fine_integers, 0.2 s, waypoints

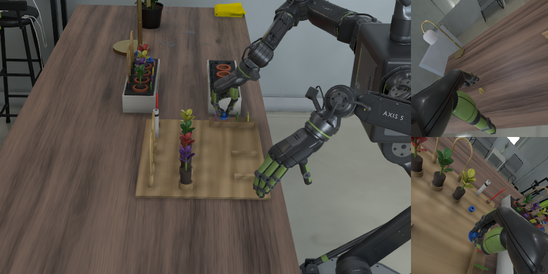R 462 -249 92, 0 -1 -100, 100 -6 0, 4, tips 15 37 124, 25 58 126, 6 54 124, -10 42 56, -22 42 51. L 368 422 258, 0 0 -100, -96 -26 0, 96, tips 15 12 123, 21 -106 124, 4 -106 125, -13 -107 122, -28 -104 102. Base. Camera 576 1563 1008, -3 -87 -49, -100 1 3
46237,-24882,9162,22791,21511,-154,447,1461,3664,12402,2466,5823,12597,566,5400,12407,-1026,4233,5649,-2192,4199,5119,36810,42230,25768,-24963,19063,-70,9600,1510,1200,12308,2108,-10566,12424,400,-10619,12530,-1252,-10691,12154,-2812,-10437,10222,0,0,0

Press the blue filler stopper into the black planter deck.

44592,-29502,11114,23224,21167,-196,0,1661,4864,12002,2257,5031,12293,566,5100,12207,-1026,4333,5549,-2158,4203,5097,36776,42225,25776,-24957,19051,-72,9600,1510,1201,12308,2108,-10565,12424,400,-10619,12530,-1252,-10691,12154,-2812,-10437,10222,-12,-6,1
